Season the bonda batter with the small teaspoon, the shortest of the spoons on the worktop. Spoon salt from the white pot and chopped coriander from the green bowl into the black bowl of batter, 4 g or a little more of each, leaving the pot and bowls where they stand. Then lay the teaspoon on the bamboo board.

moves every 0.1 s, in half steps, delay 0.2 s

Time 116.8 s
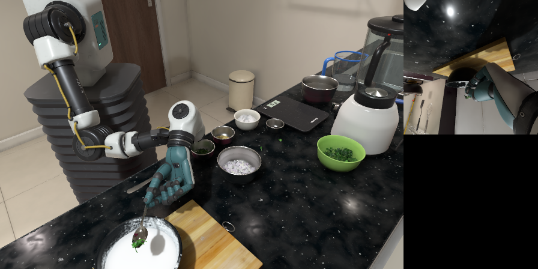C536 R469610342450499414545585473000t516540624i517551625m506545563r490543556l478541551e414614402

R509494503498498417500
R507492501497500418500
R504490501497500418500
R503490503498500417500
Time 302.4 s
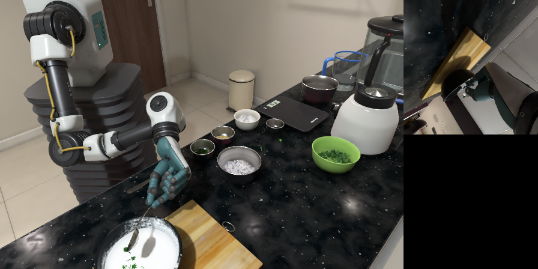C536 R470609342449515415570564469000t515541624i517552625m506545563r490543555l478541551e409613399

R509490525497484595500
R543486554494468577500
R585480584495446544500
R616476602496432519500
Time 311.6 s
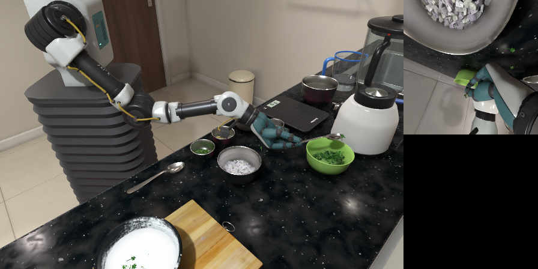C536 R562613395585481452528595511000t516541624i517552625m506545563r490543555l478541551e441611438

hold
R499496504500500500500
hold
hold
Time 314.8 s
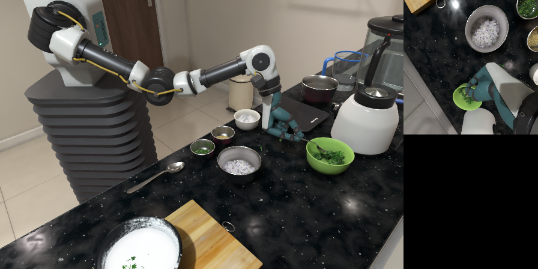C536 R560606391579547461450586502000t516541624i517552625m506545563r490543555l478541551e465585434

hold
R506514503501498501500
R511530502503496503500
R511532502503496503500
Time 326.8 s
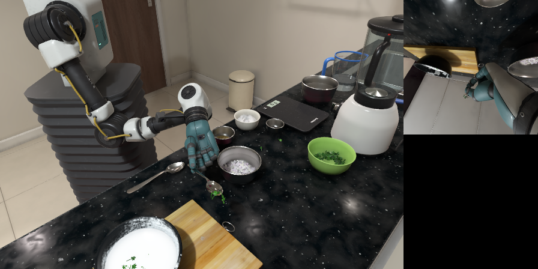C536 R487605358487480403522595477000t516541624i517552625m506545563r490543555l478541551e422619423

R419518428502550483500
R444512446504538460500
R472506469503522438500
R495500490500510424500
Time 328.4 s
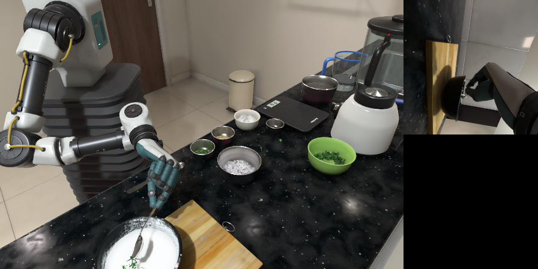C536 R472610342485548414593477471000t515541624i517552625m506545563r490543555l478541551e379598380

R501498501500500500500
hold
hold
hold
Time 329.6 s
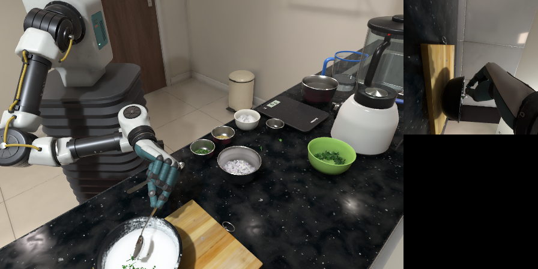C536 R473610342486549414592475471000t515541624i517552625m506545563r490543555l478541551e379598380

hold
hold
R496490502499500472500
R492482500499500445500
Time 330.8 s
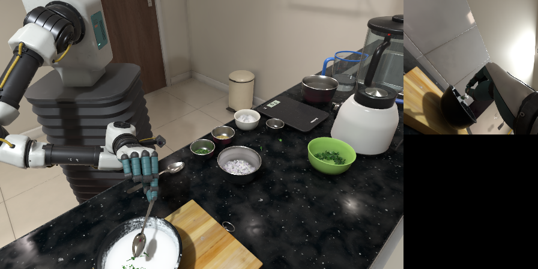C536 R471604342524548416550420468000t515541624i517552625m506545563r490543555l478541551e370584371

R514514505493498581500
R513512504496502578500
R511510502500502574500
R509508503501502575500
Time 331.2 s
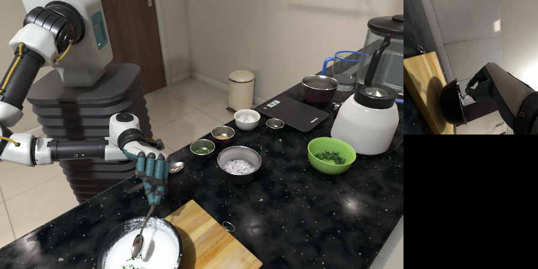C536 R472607342498550414584453471000t515541624i517552625m506545563r490543555l478541551e374589374

R506506503500500576500
R504504504500500579500
R500502503502500583500
R500502503502500589500
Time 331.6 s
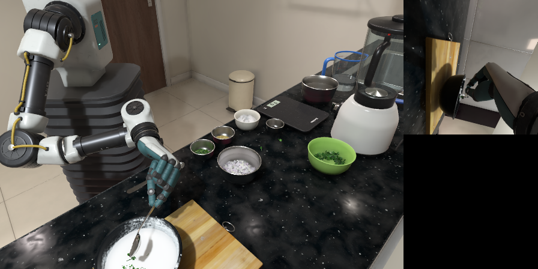C536 R472609342472543414595502470000t515541624i517552625m506545563r490543555l478541551e387604384

R497502503501498593500
R494502503501498596500
R489498503501500599500
R490496507501498599500
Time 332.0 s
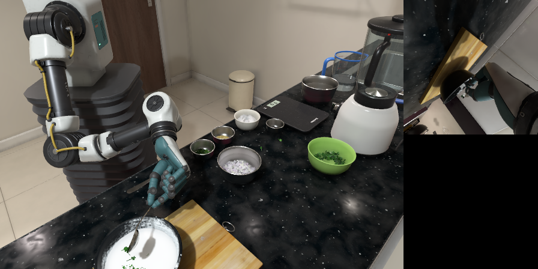C536 R471609342452519414576558470000t515541624i517552625m506545563r490543555l478541551e406613397

R496494516499492598500
R524490539498478585500t505521491
R568482574494454557500
R606476598495434528500
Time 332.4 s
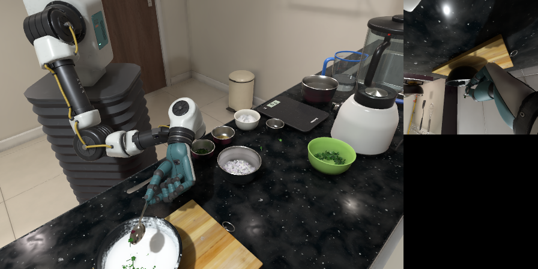C536 R471607345456486411525593472000t515541624i517552625m506545563r490543555l478541551e419615408

R623474606498426511500
R631480600497424503500
R637488591499422499500
R642492582501420501500
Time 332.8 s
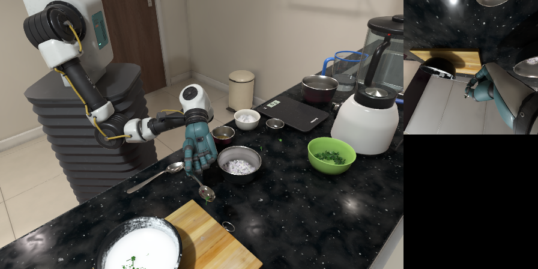C536 R497603365503480402524595482000t516541624i517552625m506545563r490543555l478541551e424619430

R644494574505422510500
R643498567507424525500
R634500556512428546500
R622500545514434565500
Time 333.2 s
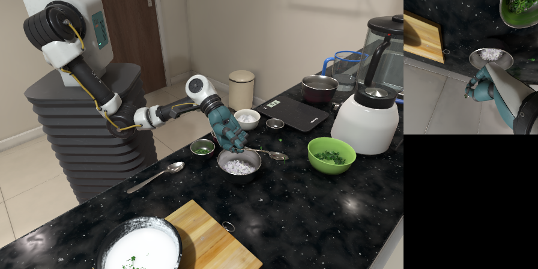C536 R527603380553486417522598497000t516541624i517552625m506545563r490543555l478541551e431617440

R607498534513444575500
R590498526511452573500
R573496521510462563500
R557496518508470551500
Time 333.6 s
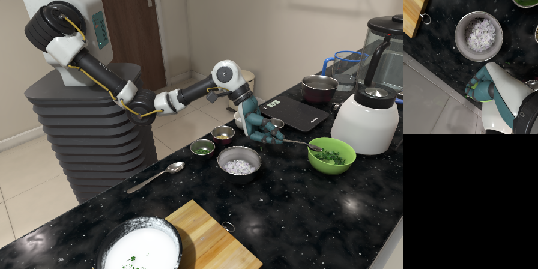C536 R551605389579525445474596505000t516541624i517552625m506545563r490543555l478541551e453600437

R534496513505480532500
hold
R499496501
hold
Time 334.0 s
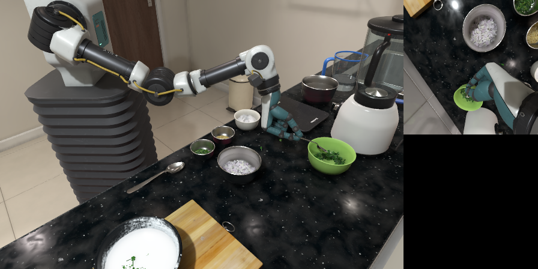C536 R560606392578546458450587503000t516541624i517552625m506545563r490543555l478541551e465585435

R499496501
hold
hold
hold
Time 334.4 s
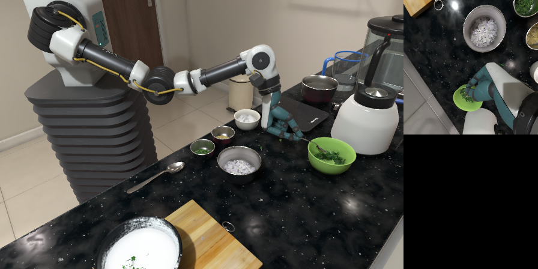C536 R560606392578546458450587503000t516541624i517552625m506545563r490543555l478541551e465585435

hold
hold
hold
hold
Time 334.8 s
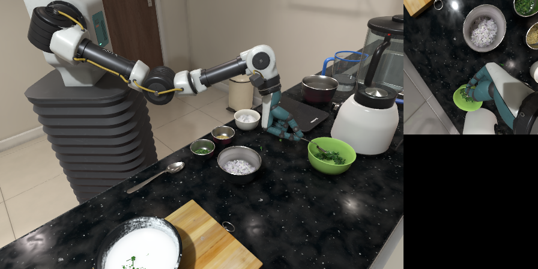C536 R560606392578546458450587503000t516541624i517552625m506545563r490543555l478541551e465585435

hold
R504502496486496503500
R508508488473492505500
R511512485468490505500
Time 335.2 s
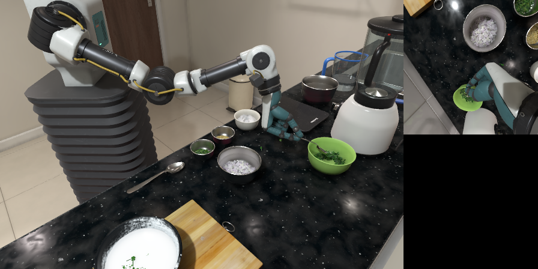C536 R560607391578545457450586500000t516541624i517552625m506545563r490543555l478541551e465585435

R512512484468492505500
R511512488472492507500
R510514493481494509500
R508516497490498510500
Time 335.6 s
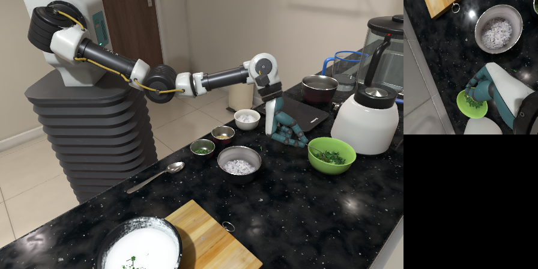C536 R563610388579539453446581478000t516541624i517552625m506545563r490543555l478541551e465584437

R506518500495500509500
R507520504490494499500
R507522510483486489500
R509522511478482482500
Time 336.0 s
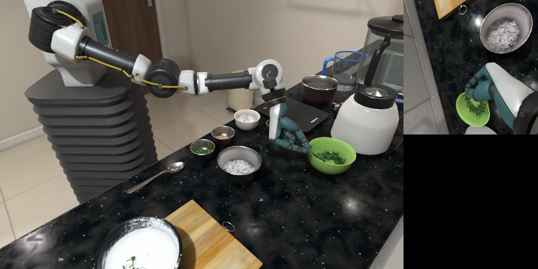C536 R565614387578540452443577471000t516541624i517552625m506545563r490543555l478541551e467581437

R510518512478482480500
R509514519484486482500
R508510527490492485500
R508506529497496486500
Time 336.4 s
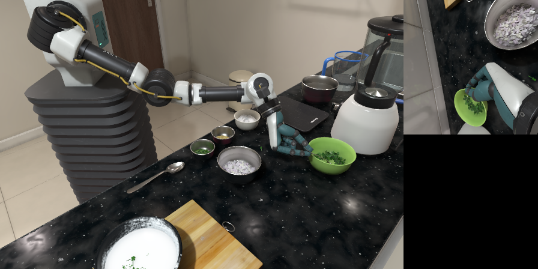C536 R568618390587524457457578455000t516541624i517552625m506545563r490543555l478541551e462590439

R507504531498498487500
R505502532501500487500
R505502532505502486500
R505498527513504483500
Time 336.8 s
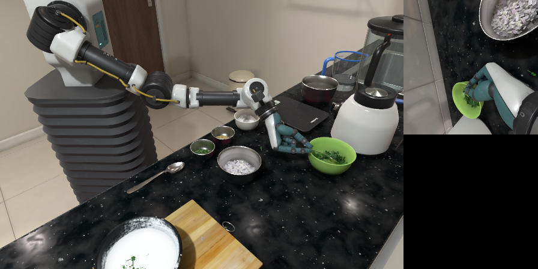C536 R570620396590515458465581453000t516541624i517552625m506545563r490543555l478541551e460592442

R502498524520508481500
R498496520525512479500
R495500517526512481500
R493500513528512479500
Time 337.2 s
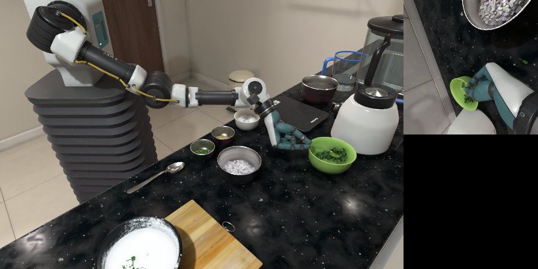C536 R571620400589509455473590466000t516541624i517552625m506545563r490543555l478541551e459593444

R493502510529512478500
R493500507527510476500
R493500507527508476500
R493500505527508476500
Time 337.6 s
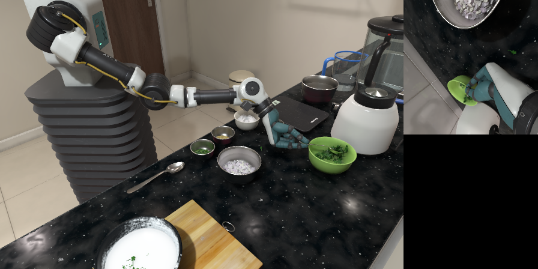C536 R570621402586505449486598486000t516541624i517552625m506545563r490543555l478541551e457596445

R493498505527508476500
R489496500523506472500
R484494496516502468500
R480488489510498466500
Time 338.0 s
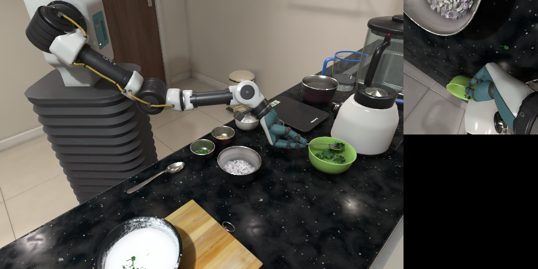C536 R568621402584501445503600505000t516541624i517552625m506545563r490543555l478541551e453600444

R477478481504494466500
R479460464499486472500
R481450453495480479500
R489460465495484487500
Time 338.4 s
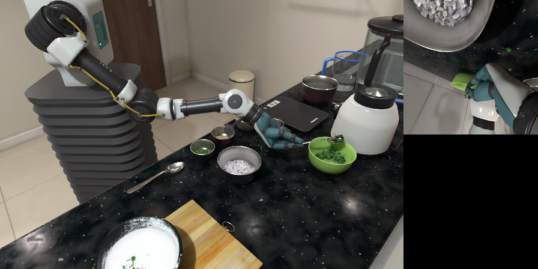C536 R564615397585483450526596511000t516541624i517552625m506545563r490543555l478541551e444608441

hold
hold
R499496504
hold
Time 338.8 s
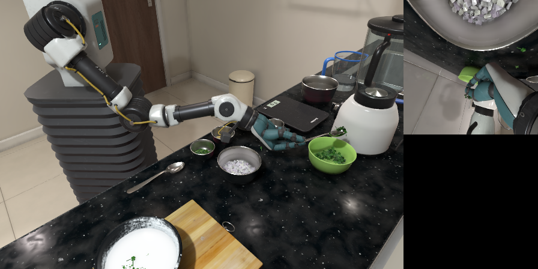C536 R563612394587479455528595511000t516541624i517552625m506545563r490543555l478541551e442610436

hold
hold
hold
hold
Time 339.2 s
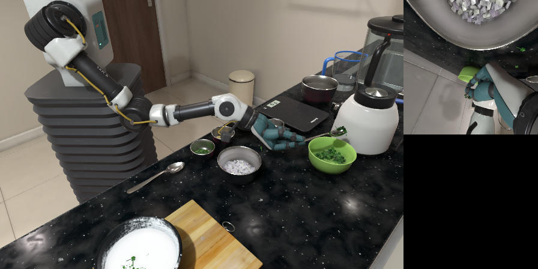C536 R563612394587479455528595511000t516541624i517552625m506545563r490543555l478541551e442610436

hold
hold
hold
R482490499503508500500
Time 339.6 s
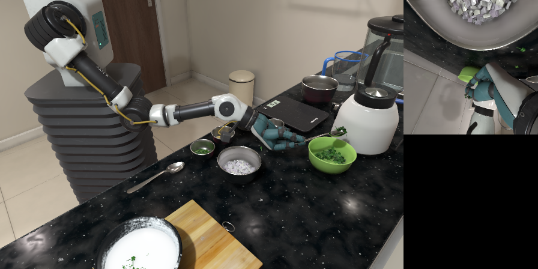C536 R563612394587479455528595511000t516541624i517552625m506545563r490543555l478541551e442610436

R463484493504516498500
R442478490507524498500
R427472484510530498500
R414468481513536498500
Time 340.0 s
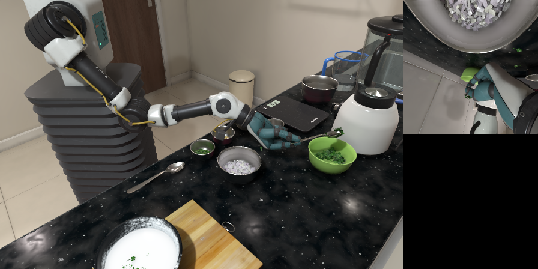C536 R557610392582481446529595511000t516541624i517552625m506545563r490543555l478541551e438612437

R404466474514542497500
R400468470511546497500
R398472466510548498500
R398480460507548498500
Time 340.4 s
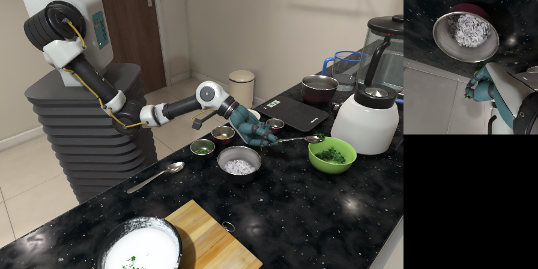C536 R538605386564485425534594511000t516541624i517552625m506545563r490543555l478541551e432616439

R396486456504550498500
R399490453501552499500
R400494451499554499500
R403496449499554499500
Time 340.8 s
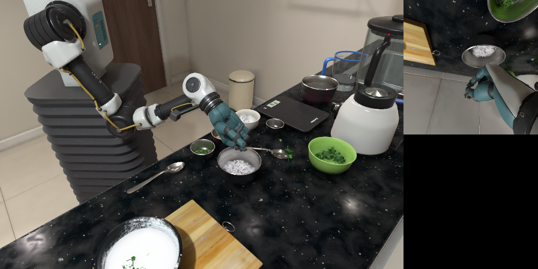C536 R514602375531488406537593501000t516541624i517552625m506545563r490543555l478541551e427619437

R403498446499554499500
R406502440500552500500
R408508437500552500500
R411512431500552500500
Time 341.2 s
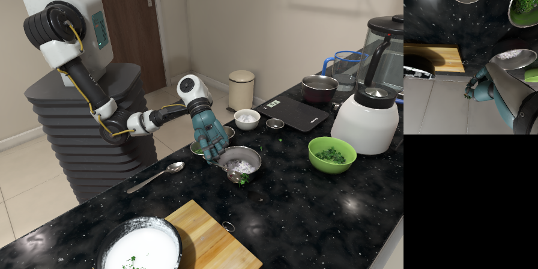C536 R496603364501488401536593489000t516541624i517552625m506545563r490543555l478541551e424619429

R415516430499550499500
R418518430500550494500
R424516432502546486500
R444510448503536465500
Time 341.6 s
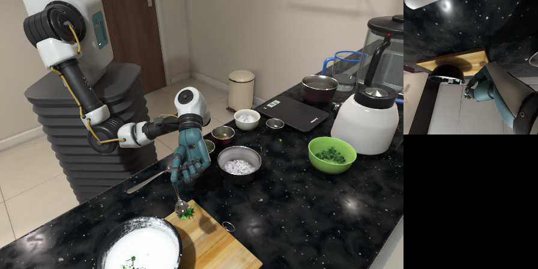C536 R476607348462489408531592476000t516541624i517552625m506545563r490543555l478541551e420617414

R468504467503524440500
R490500488501512425500
R504496498498504419500
R509494503497500418500
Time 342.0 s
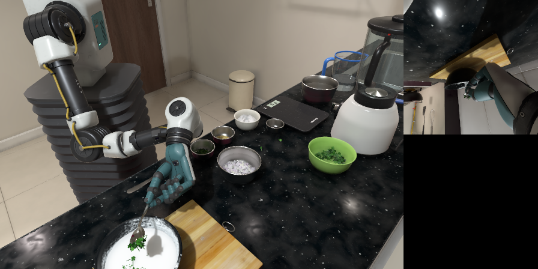C536 R469610342448506415556578472000t516541624i517552625m506545563r490543555l478541551e412614401

R507492501497498418500
R504492501500498418500
R500492503500500418500
R499490501498500419500
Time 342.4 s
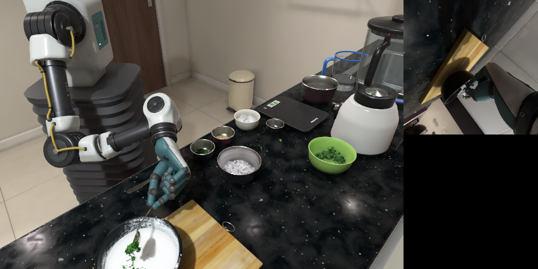C536 R471610342460532414589534471000t516541624i517552625m506545563r490543555l478541551e396610391

R499490501497500421500
R499490504498500422500
R499492504500500426500
R500494503500500450500
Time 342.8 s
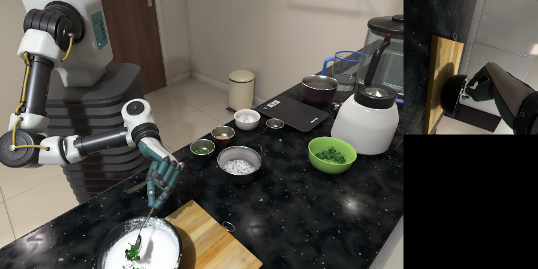C536 R472609342483548414594483471000t516541624i517552625m506545563r490543555l478541551e379597379

R501496501499500477500
hold
hold
hold
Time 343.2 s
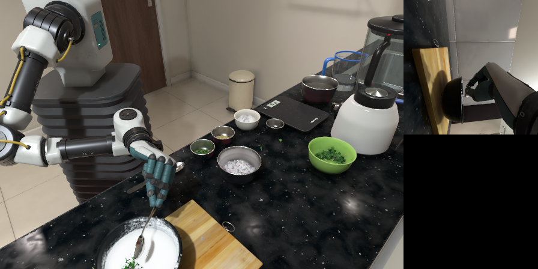C536 R472609342495550414588462472000t516541624i517552625m506545563r490543555l478541551e375592376

hold
R512492505499494510500
R524486509498486520500
R534486510498480528500
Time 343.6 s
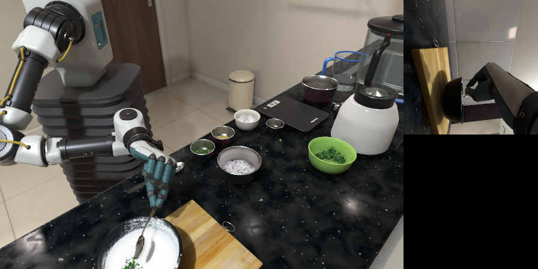C536 R473609342494550414589463473000t516541624i517552625m506545563r490543555l478541551e375592375

R534492510498478531500
R533496509497476533500
R531500507497476533500
R530502506498476531500
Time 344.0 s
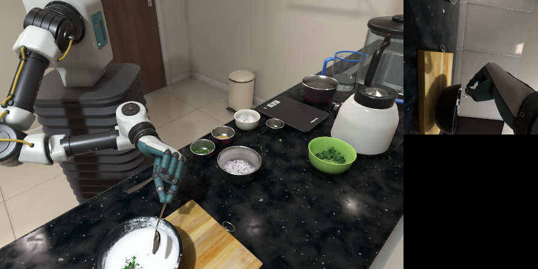C536 R479607343497548412598483487000t516541624i517552625m506545563r490543555l478541551e379591374

R529502507498476531500
R529502507498476531500
R529502507498476531500
R527508506498476531500
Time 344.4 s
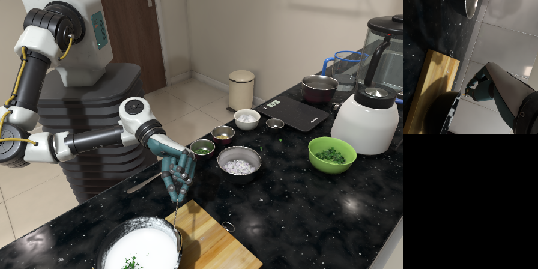C536 R485608344501546411600505504000t516541624i517552625m506545563r490543555l478541551e383592374

R523518505498476531500
R514538502498476531500
R506556500497478530500
R500562500498484523500
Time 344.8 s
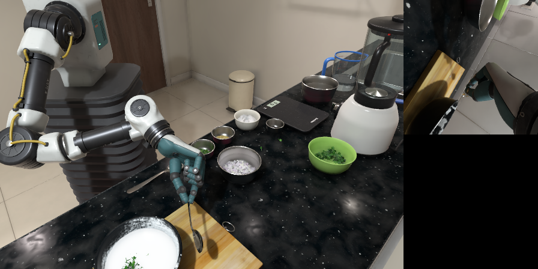C536 R490612345506546411594527520000t516541624i517552625m506545563r490543555l478541551e388596377

R499558501499490513500
R500544503
R500532503
R500522503
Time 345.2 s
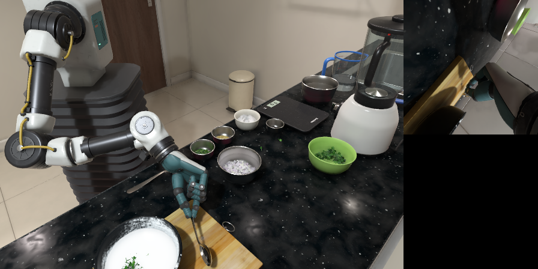C536 R490624344508546411589537527000t516541624i517552625m506545563r490543555l478541551e388602382

R499516501
R500508500
hold
R500498503
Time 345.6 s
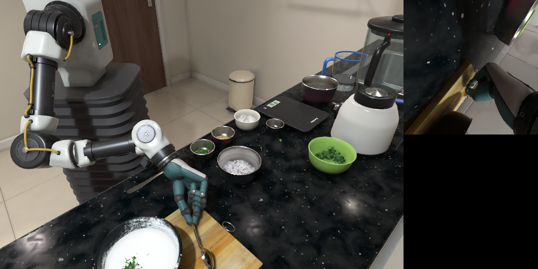C536 R490628344508546411589537527000t516541624i517552625m506545563r490543555l478541551e388605385

hold
hold
Rt502511496i502489496
Rt499500500i500499500
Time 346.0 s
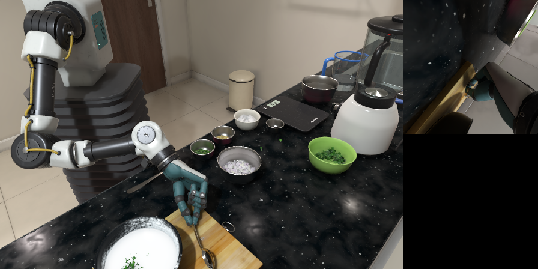C536 R490629344508546411589537527000t516541624i517552625m506545563r490543555l478541551e388605385

Rt500498500i499502500
Rt500496500i499503499
Rt501493500i499508499m500499503r500499502l500499501
Rt500492500i499509499m500497504r500498506l501497503
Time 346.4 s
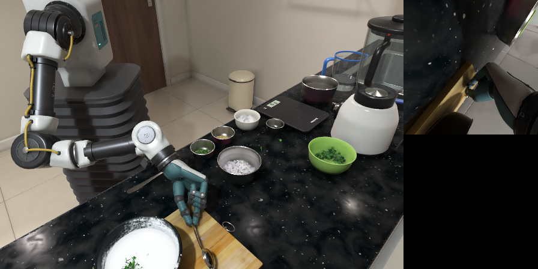C536 R490629344508546411589537527000t515538624i517554626m506545563r490543555l478541551e388605385

Rt500496500i499506500m500499507r500499504l500498505
Rm500500504r500497504
Rm500500503r500499505l500500502
Rm500500502l501500502
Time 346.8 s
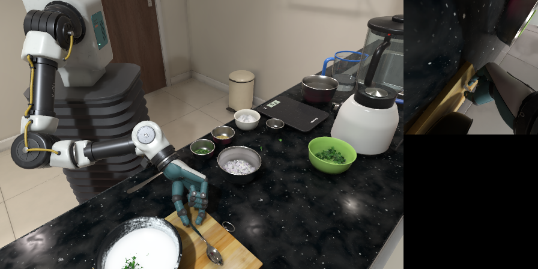C536 R490629344508546411589537527006t515532624i516562625m507543569r490541561l478539555e388605385

Rm500500502r500501503
Rm500500502r500500502l500500502
Rm500500502l500500502
R500496506m500500502
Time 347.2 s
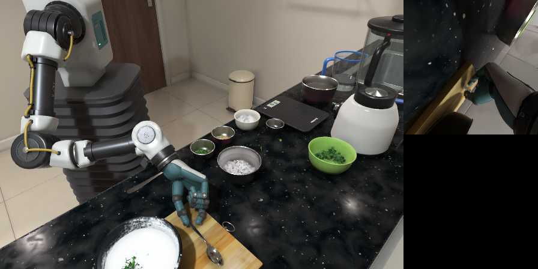C536 R490629344508546411589537527006t516532624i516562625m507543571r490540565l479539558e388605385

R499494518
R498490531m500501502l500500501
R496480543
R496468545
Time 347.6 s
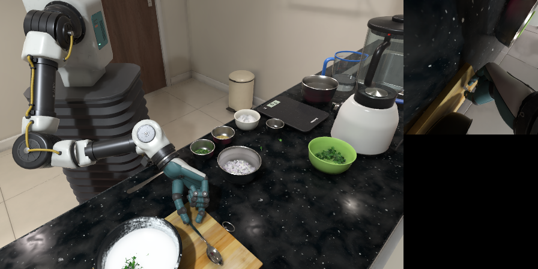C536 R490628347508546412589537527006t516532624i516562625m507543573r490540566l479539559e388607387

R497452541
R498438534
R498430526
R499428521
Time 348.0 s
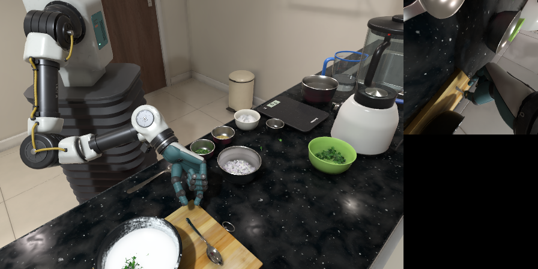C536 R489620355508546411589537527006t516532624i516562625m507543574r490540566l478539560e390609390

R499428513
R500430506
R500436503
R500446503
